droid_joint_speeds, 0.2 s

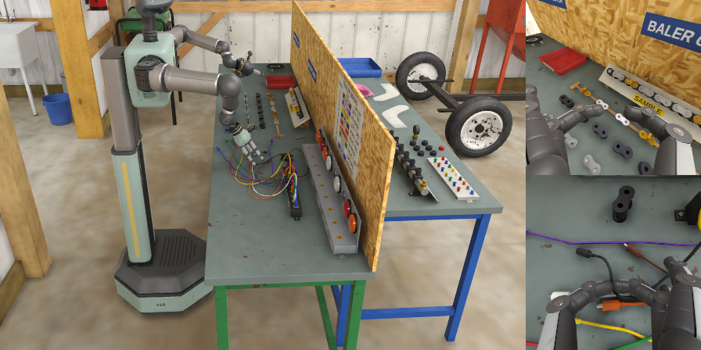R joints 93 25 -127 119 -53 -48 -100, 510 -108 31, 56 4 -82, 10 -99 2, 0, tips 0 -10 129, 23 78 145, 0 6 132, -23 78 144. L joints 65 87 -76 125 -43 -63 -134, 562 517 227, 73 50 -47, 57 -82 1, 25, tips 0 23 129, 23 -102 129, 0 -20 131, -23 -103 129. Torso joints 822. Base. Camera 429 -2123 1057, 5 87 -49, 100 -5 0

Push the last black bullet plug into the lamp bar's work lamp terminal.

[0.00, 0.00, 0.00, 0.00, 0.00, 0.00, 0.00, 1.00, 0.000, 0.000, 0.000, 0.000, 0.000, 0.000, 0.000, 0.000, 0.000, 0.000, 0.000, 0.000, 0.00, 0.00, 0.00, 0.00, -0.01, 0.00, 0.01, 0.80, 0.000, 0.000, 0.000, 0.000, 0.000, 0.000, 0.000, 0.000, 0.000, 0.000, 0.000, 0.000, 0.000, 0.000, 0.000, 0.00]
